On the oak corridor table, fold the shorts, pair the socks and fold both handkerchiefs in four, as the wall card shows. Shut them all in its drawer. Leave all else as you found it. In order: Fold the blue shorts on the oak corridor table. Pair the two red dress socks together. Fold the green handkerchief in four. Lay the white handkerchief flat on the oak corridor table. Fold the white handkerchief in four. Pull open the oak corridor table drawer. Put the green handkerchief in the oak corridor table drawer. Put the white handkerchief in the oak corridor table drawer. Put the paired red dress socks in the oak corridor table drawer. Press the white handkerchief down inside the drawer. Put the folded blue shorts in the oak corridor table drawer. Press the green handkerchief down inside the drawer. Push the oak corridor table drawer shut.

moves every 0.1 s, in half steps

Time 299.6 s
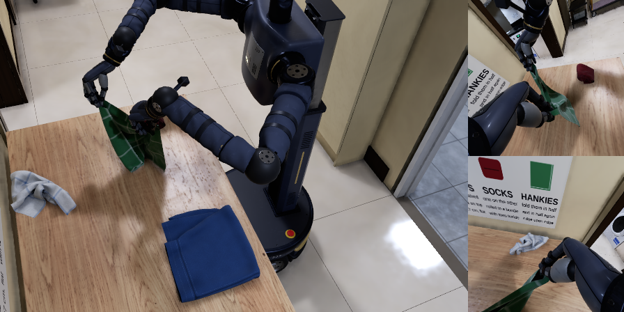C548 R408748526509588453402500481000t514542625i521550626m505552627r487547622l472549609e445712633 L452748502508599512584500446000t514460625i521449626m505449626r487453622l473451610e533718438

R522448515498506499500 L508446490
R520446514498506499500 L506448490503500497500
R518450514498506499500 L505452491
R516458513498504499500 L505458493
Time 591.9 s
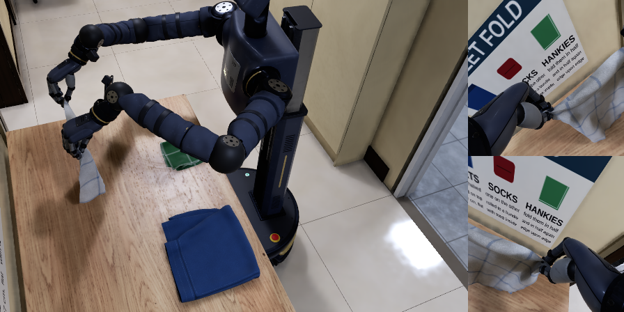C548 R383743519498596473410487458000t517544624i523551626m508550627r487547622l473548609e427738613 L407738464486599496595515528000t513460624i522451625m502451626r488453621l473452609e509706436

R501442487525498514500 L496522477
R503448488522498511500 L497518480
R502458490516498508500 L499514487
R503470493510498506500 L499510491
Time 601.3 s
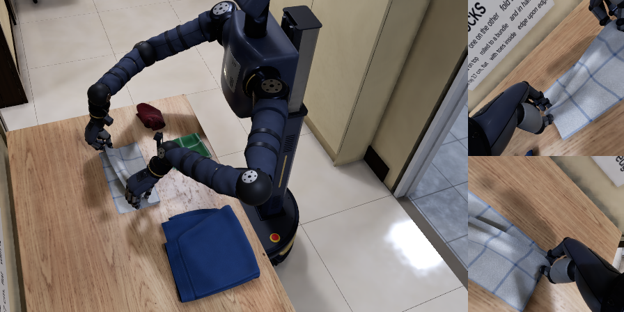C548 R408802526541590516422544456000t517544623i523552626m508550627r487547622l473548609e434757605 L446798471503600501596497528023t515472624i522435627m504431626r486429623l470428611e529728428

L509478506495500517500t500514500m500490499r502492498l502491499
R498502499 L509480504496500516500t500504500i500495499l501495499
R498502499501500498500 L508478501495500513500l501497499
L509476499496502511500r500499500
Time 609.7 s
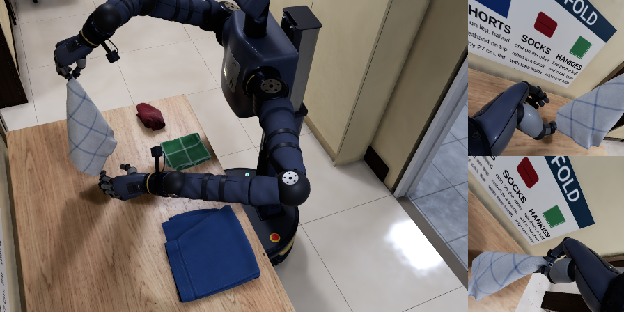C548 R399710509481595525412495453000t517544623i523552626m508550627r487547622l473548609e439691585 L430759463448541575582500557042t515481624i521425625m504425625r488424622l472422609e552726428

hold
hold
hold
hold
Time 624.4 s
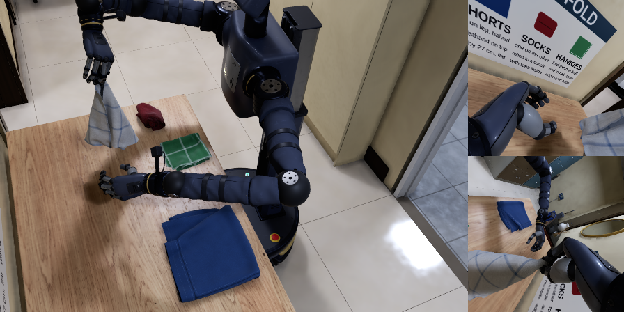C548 R415714511472591468564492423000t517545623i523552626m508549626r487547622l473548609e427708610 L430759463448541575582500557042t515481624i521425625m504425625r488424622l472422609e552726428

hold
hold
R500500500
hold
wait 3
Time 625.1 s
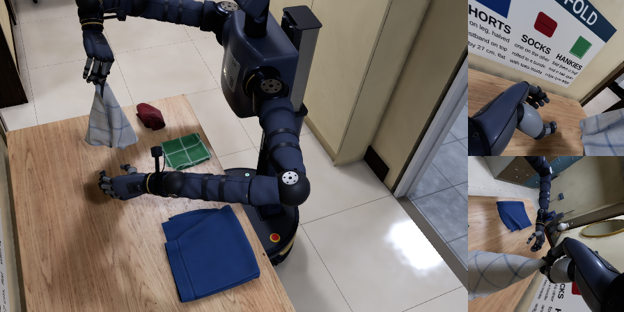C548 R415713511472590468564492423000t517545623i523552626m508549626r487547622l473548609e427708610 L430759463448541575582500557042t515481624i521425625m504425625r488424622l472422609e552726428

hold
hold
hold
hold
hold
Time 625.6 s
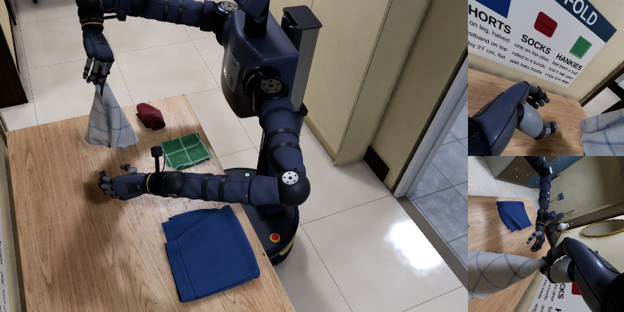C548 R415714511472590468564492423000t517545623i523552626m508549626r487547622l473548609e427708610 L430759463448541575582500557042t515481624i521425625m504425625r488424622l472422609e552726428

hold
hold
hold
hold
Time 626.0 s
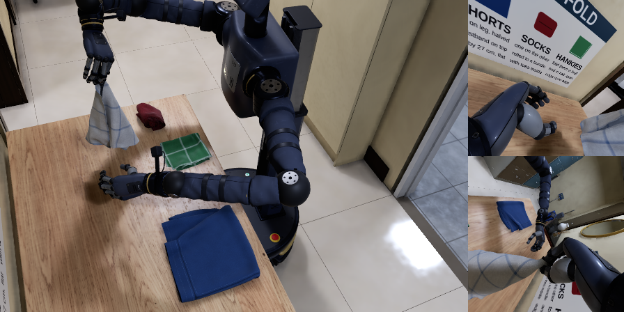C548 R415714511472590468564492423000t517545623i523552626m508549626r487547622l473548609e427708610 L430759463448541575582500557042t515481624i521425625m504425625r488424622l472422609e552726428

hold
hold
hold
hold
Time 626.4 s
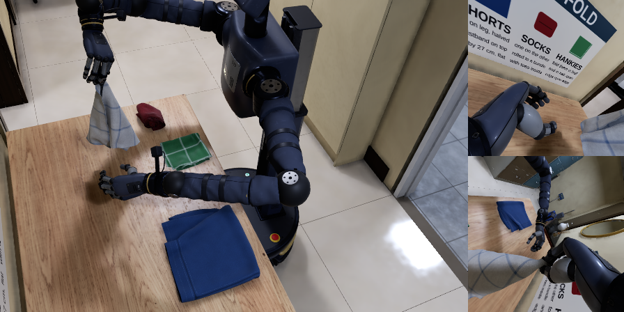C548 R415714511472590468564492423000t517545623i523552626m508549626r487547622l473548609e427708610 L430759463448541575582500557042t515481624i521425625m504425625r488424622l472422609e552726428

L490502503502506501500
L480504507502512501500
L469508509503518499500
L459510512502526501500
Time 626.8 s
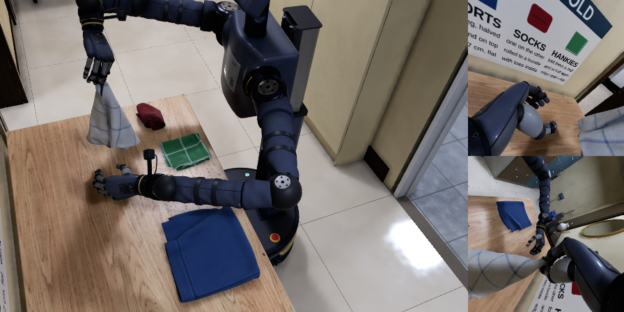C548 R416713511472590468564492423000t517545623i523552626m508549626r487547622l473548609e427708610 L425760465456540581588499548042t515481624i521425625m504425625r488424622l472422609e547729427

L453512516504530501500
L450512517504532501500
L450510517503532503500
L450512517503532503500
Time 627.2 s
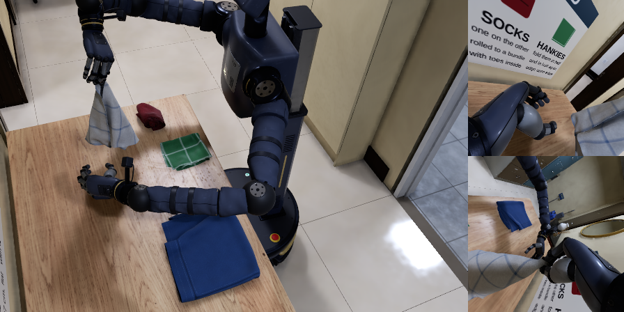C548 R415714511472590468564492423000t517545623i523552626m508549626r487547622l473548609e427708610 L415763469476537590597500525042t515481624i521425625m504425625r488424622l472422609e532739429

L452512518504530501500e418546528
L457510516504526501500e424540530
L467510513502520501500
L476504508502514501500
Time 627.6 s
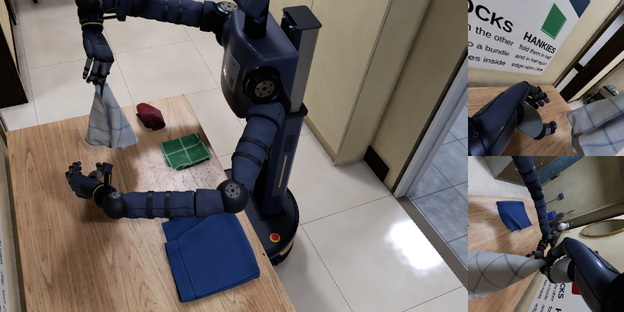C548 R415714511472590468564492423000t517545623i523552626m508549626r487547622l473548609e427708610 L408765472493535594600500507042t515481624i521425625m504425625r488424622l472422609e516747435

L485502505500510500500
hold
L499500502
hold
hold
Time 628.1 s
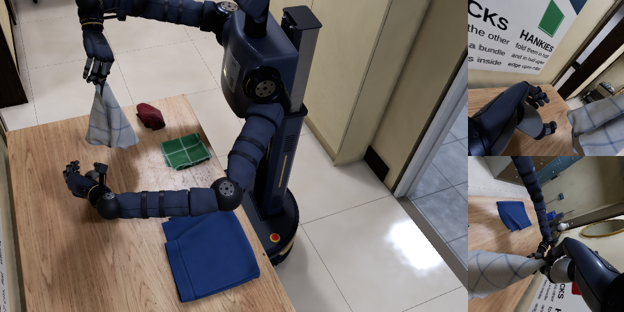C548 R415713511472590468564492423000t517545623i523552626m508549626r487547622l473548609e427708610 L406765473496535594600500504042t515481624i521425625m504425625r488424622l472422609e511747437

hold
hold
hold
hold
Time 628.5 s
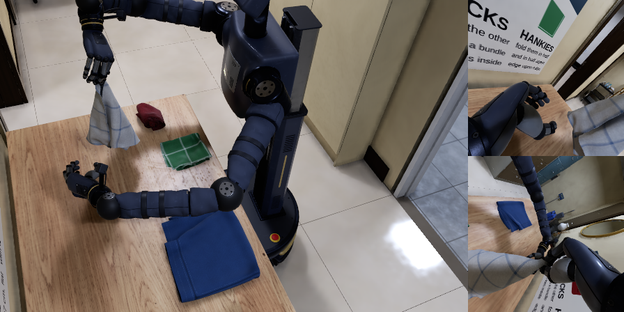C548 R415714511472590468564492423000t517545623i523552626m508549626r487547622l473548609e427708610 L406765473496535594600500504042t515481624i521425625m504425625r488424622l472422609e511747437

hold
hold
R499500504494498498500
R497500507487496495500
R496500509480494490500
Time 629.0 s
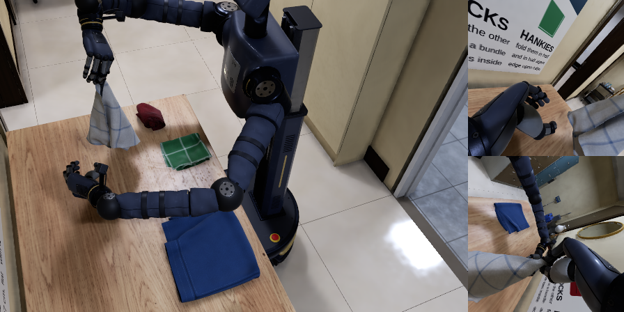C548 R415713511475589461565486425000t517545623i523552626m508549626r487547622l473548609e427710612 L406765472496535594600500504042t515481624i521425625m504425625r488424622l472422609e511747437

R494500510478492489500
R494502510477490489500
R494502510475490488500
R496502511475492486500e499544525
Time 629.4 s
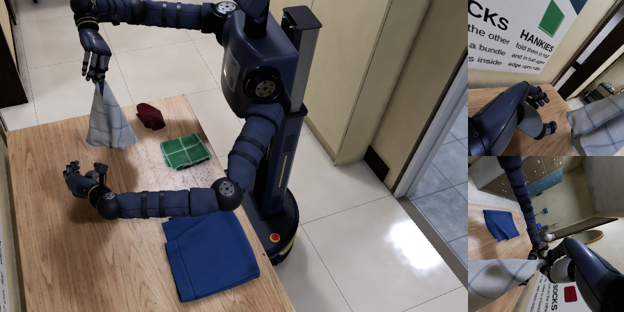C548 R414714513486582445567467434000t517545623i523552626m508549626r487547622l473548609e426720616 L406765472496535594600500504042t515481624i521425625m504425625r488424622l472422609e511747437

R496502511477492487500
R496502511477492489500
R494502509475492488500
R494502510475492486500
